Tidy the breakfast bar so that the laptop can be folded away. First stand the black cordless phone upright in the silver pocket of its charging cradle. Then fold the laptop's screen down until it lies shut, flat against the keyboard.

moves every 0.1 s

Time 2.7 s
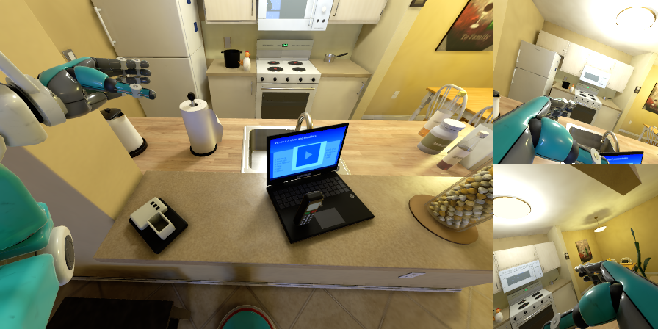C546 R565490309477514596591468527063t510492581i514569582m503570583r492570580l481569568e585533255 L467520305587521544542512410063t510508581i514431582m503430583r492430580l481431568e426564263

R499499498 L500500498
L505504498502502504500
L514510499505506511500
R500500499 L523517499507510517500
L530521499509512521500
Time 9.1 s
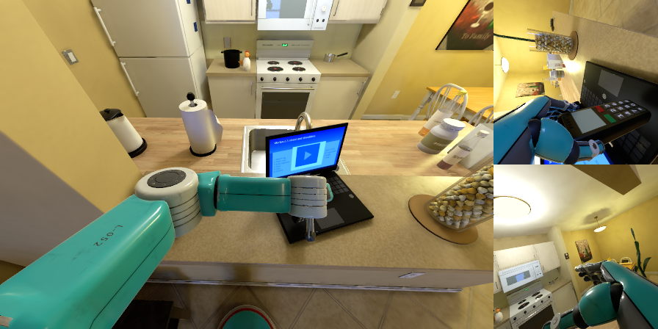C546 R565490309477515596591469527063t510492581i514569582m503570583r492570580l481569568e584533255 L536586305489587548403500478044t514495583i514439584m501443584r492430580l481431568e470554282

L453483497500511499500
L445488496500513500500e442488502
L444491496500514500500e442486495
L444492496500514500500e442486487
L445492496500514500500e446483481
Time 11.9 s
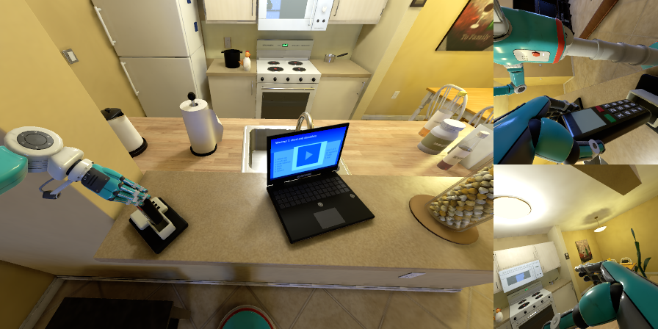C546 R565490309477515596591468527063t510492581i514569582m503570583r492570580l481569568e585533255 L437578302531587539422500562044t515495583i514439584m501443584r492430580l481431568e410540251

hold
hold
L501500498500502500500
L502501498501504501500
L502502498501504501500
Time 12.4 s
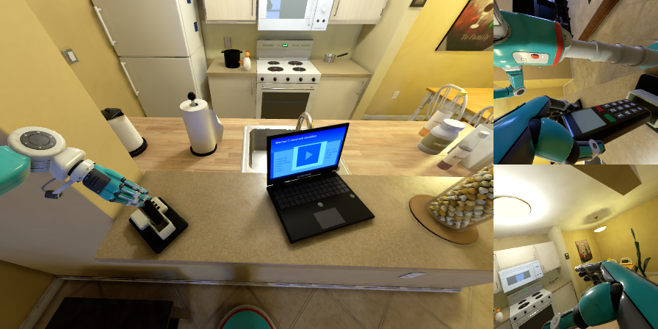C546 R565490309477515596591468527063t510492581i514569582m503570583r492570580l481569568e585533255 L437579302532587539424499565044t515495583i514439584m501443584r492430580l481431568e411540251

L502501497501504501500
L502501497501504501500
L502502497501504501500
L501505498
L501508498500501501500
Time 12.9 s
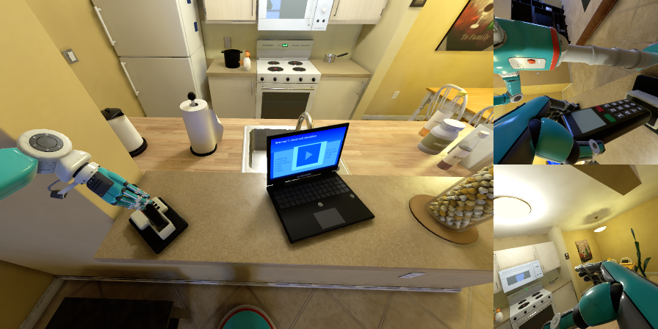C546 R565490309477515596591468527063t510492581i514569582m503570583r492570580l481569568e585533255 L438581301533587538428497569044t515495583i514439584m501443584r492430580l481431568e411541252

L501511498
L501514498
L500517499
L500517498e503503506
L501512498
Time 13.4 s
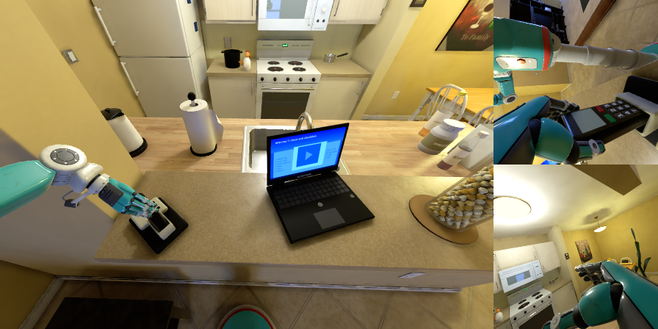C546 R565490309477515596591468527063t510492581i514569582m503570583r492570580l481569568e585533255 L438590301532587537428497569044t515495583i514439584m501443584r492430580l481431568e412543253

L501505498
L500502498
hold
L501499499
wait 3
Rt500511501i500489501m500488500r500488500l500491504 Lt499489500i500504501m500507499
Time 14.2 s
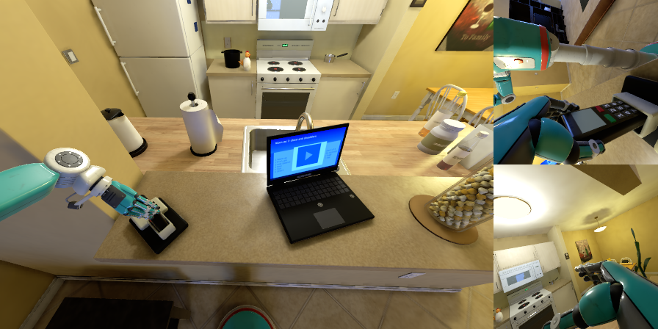C546 R565490309477515596591468527063t510492581i514569582m503570583r492570580l481569568e586533255 L438591301532587537428497569044t515495583i514439584m501443584r492430580l481431568e412543254

Rt500512503i500494502m500497501r500494500l500496502 Lt499500500i500501500m500501500
Rt500502500i500498500m500497500r500497500l500498501 Lt500502500i500498500m500498500
Rt500501499i500498499m500496499r500496500l500496502 Lt500503500m500495500
Rt500498499i500499499m500497499 Lt499510498i500496499m500485499
Rt500500499m500496500r500496500l500498501 Lt497511498i500494498m501488499
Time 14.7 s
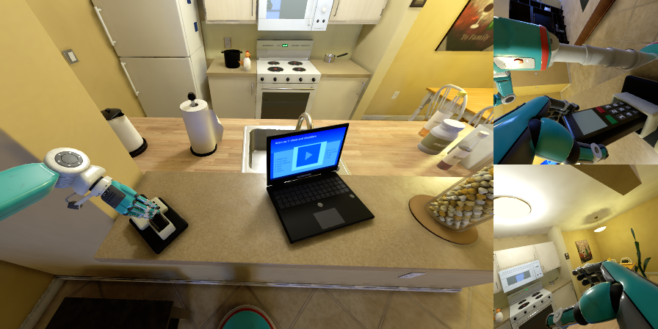C546 R565490309477515596591468527051t510500583i514561584m503561582r492560581l481561571e585533255 L438591301532587537428497569053t514501582i514437584m501438584r492430580l481431568e412543254

Rt500501499i500498499m500497500r500498500l501498501 Lt496510498i500494498
Rt500503500i500496500 Lt497503499
Rt500504500 Li500496499
Rt501518499i500491500m500495500 Lt499498501i500496499
Rt500502500i500499500m500499500
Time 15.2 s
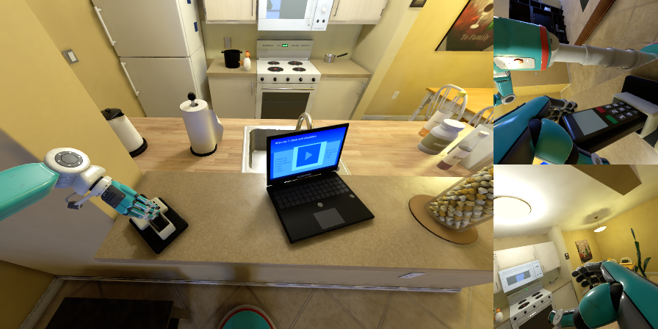C546 R565490309477515596591468527042t510505582i514557583m503558583r492558581l482559572e585533255 L438591301532587537428497569063t511509581i514432583m502430583r492430580l481431568e412543254

Rt501517498i500491500m500495500
Rt499493500i500504500m500502500
hold
R499504502498499496500 L499496497
R494513508495496490500t500495500 L497488494
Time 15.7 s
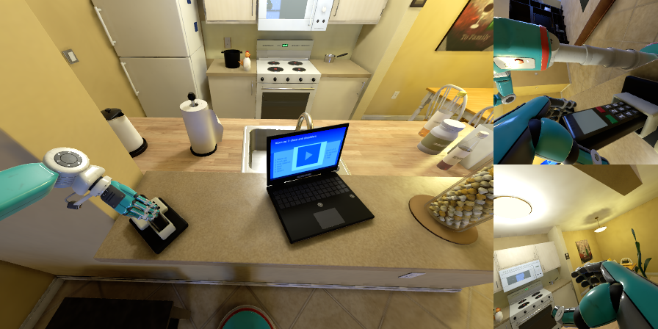C546 R565491309477516596590467528041t509506582i514557583m503557583r492558581l482559572e586533255 L437590301532587537428497569063t510508581i514431582m502430583r492430580l481431568e412543253

R490522515491493484500 L495481491
R487529519488492479500 L493475489
R485532521487491477500 L492474489
R485533522487491477500 L493476489
R484533523487491477500 L495481492
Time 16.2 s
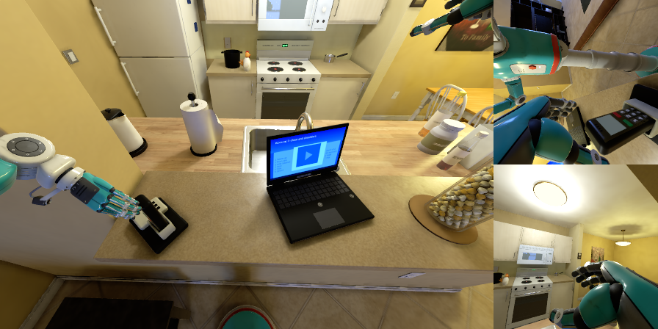C546 R558507320475545586568445549044t510504582i514558583m503558583r492558581l482559572e585537256 L433579296532587538428497569063t510508581i514431582m502430583r492430580l481431568e409539247

R484534523487491476500 L497489495
R484535523487490476500 L499495497
R484535523487490477500 L500498498
R484536522487491477500
R484537522487491476500
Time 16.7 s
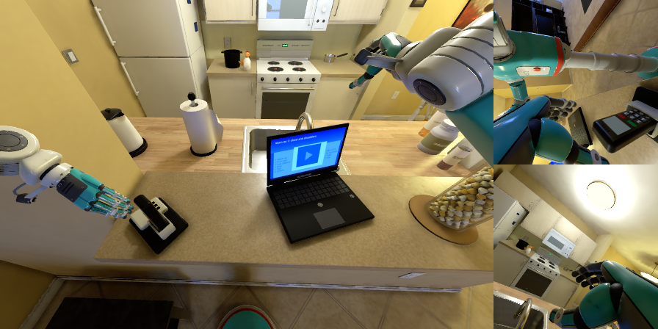C546 R550525332485570570534438570044t510504582i514558583m503558583r492558581l482559572e581540263 L432576295532587537428497569063t510508581i514431582m502430583r492430580l481431568e409538246

R484537522487491476500
R484537522487491477500
R484538522487491477500e479500520
R484539523487491476500e476499520
R484539523488491476500
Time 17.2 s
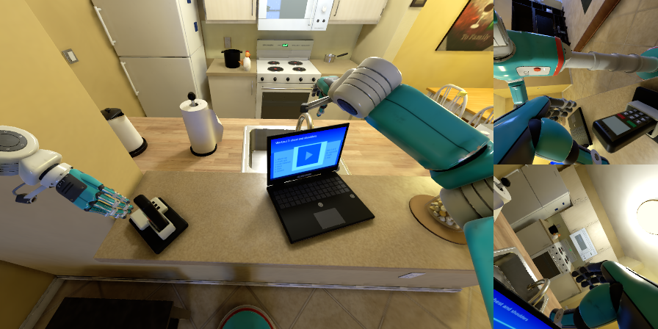C546 R541548346514587547492453588044t510504582i514558583m503558583r492558581l482559572e571541272 L432575295532587537428497569063t510508581i514431582m502430583r492430580l481431568e409538245

R483540522488490477500
R484538520488491478500
R486534517489493481500
R491525512492495486500
R496513505496497493500
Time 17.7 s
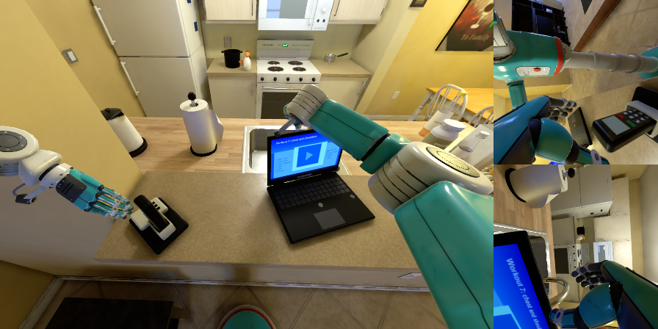C546 R533567356540585533466480592044t510504582i514558583m503558583r492558581l482559572e554543281 L433576295532587537428497569063t510508581i514431582m502430583r492430580l481431568e409538245

R500504500499499497500
hold
hold
hold
hold
hold
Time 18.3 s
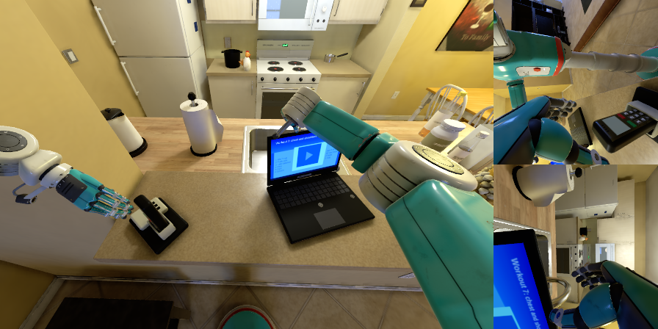C546 R533568357542585533464482592044t510504582i514558583m503558583r492558581l482559572e552543282 L433576295532587537428497569063t510508581i514431582m502430583r492430580l481431568e409538245

hold
R502499495
R503499495
hold
hold
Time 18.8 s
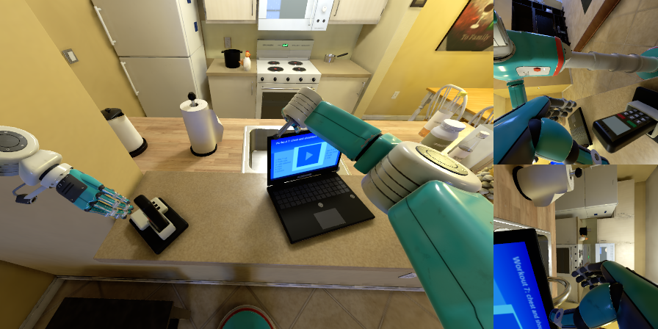C546 R533568356542585533465482592044t510504582i514558583m503558583r492558581l482559572e553543281 L433576295532587537428497569063t510508581i514431582m502430583r492430580l481431568e409538245

hold
R501511494
R502523491500499500500
R503527488
R505524485
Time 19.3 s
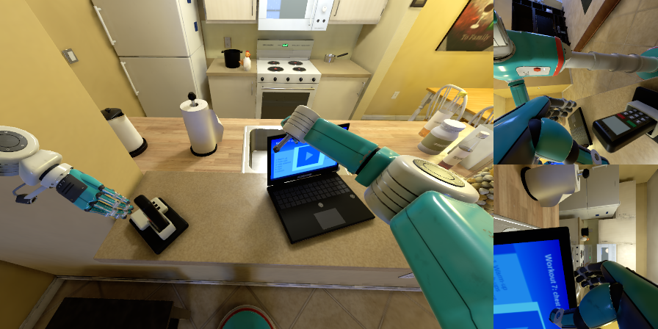C546 R534577353542585533464482591044t510504582i514558583m503558583r492558581l482559572e555547280 L433576295532587537428497569063t510508581i514431582m502430583r492430580l481431568e409538245

R506512481
R507500477
R509495471e523497490
R510496464i500497500e526498486
R512498458
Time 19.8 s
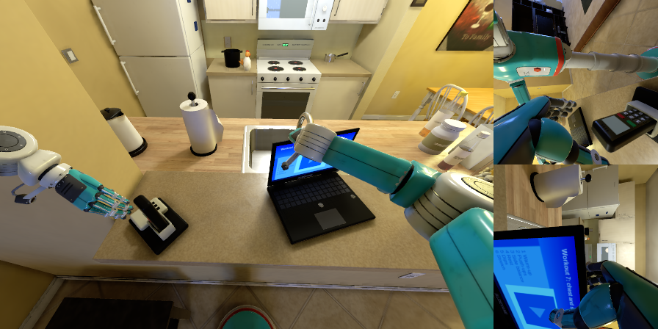C546 R538578339542584533464482591045t510504582i513560582m503558583r492558581l482559572e567549273 L433575295532587537428497569063t510508581i514431582m502430583r492430580l481431568e409538244

R513501455i501496500
R513507455
R512512457
R511517459499500501500i500496501
R511521461
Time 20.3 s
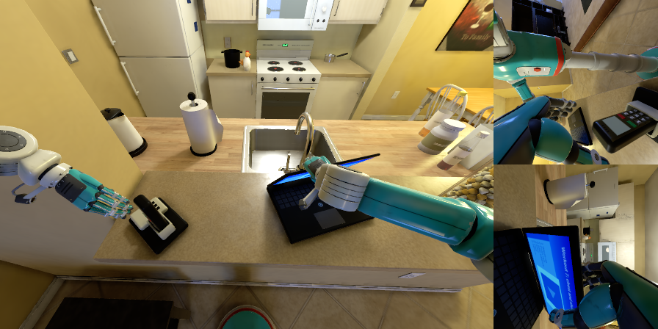C546 R544584317541585533464482591045t510504582i514559583m503558583r492558581l482559572e580551260 L432575295532587537428497569063t510508581i514431582m502430583r492430580l481431568e409538245

R511525463
R510529466i500496500
R509533469i500496500
R507535473
R506535479e500509492
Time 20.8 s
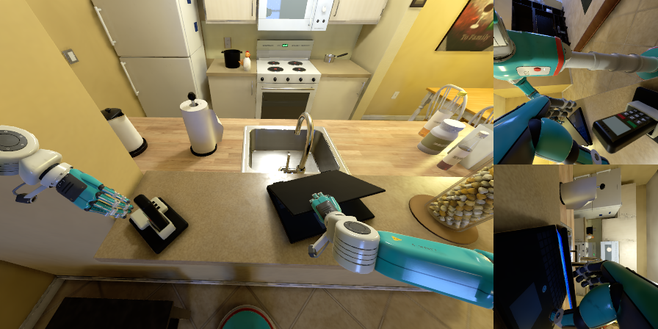C546 R548600301541585533464482592043t510504582i514557583m503558583r492558581l482559572e585555249 L432575295532587537428497569063t510508581i514431582m502430583r492430580l481431568e409538246

R505533484e498509496
R504529488
R503525491
R502520494i500499499
R501515496i500500499
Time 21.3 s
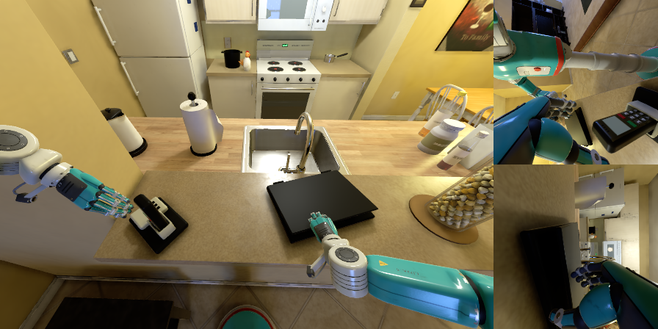C546 R549613297541585533464482592043t510504582i514556583m503558583r492558581l482559572e583560247 L432575295532587537428497569063t510508581i514431582m502430583r492430580l481431568e409538246

R501513498
R501512498i500501500
R500509498i500501500
R501506498i500502501
R501503499
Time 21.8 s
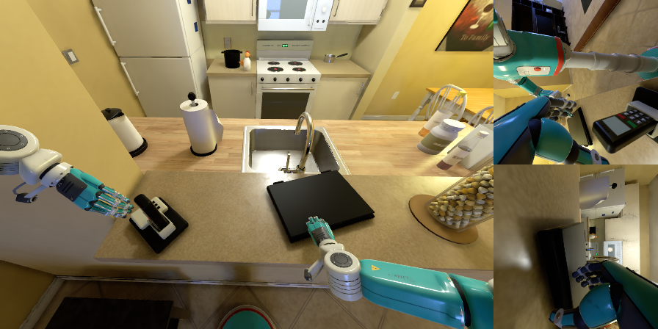C545 R549619296541585533464482591044t510504582i513557582m503558583r492558581l482559572e582563247 L433575296532587537428497569063t510508581i514431582m502430583r492430580l481431568e409538246

hold
hold
Ri502501500
R502500500t500493500i502508500m500507500r500507500l500506498
R502489499t500488499i503513499m500512500r500512500l500508497
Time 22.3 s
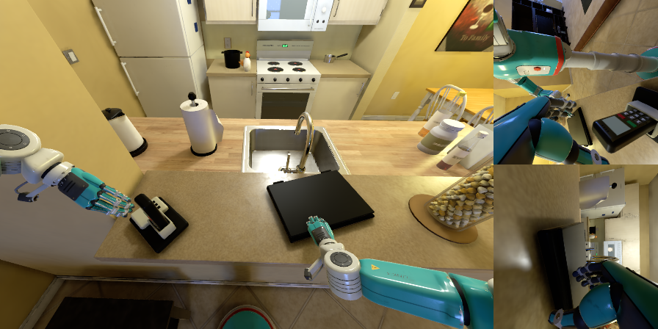C546 R549618296541585533464482591051t510501583i513562583m503561583r492562581l482561571e582563247 L433575296532587537428497569063t510508581i514431582m502430583r492430580l481431568e409538247

R501475497i503513498
R499464489i501506499l499506497
R498461483i499500500
R498467484
R499477488
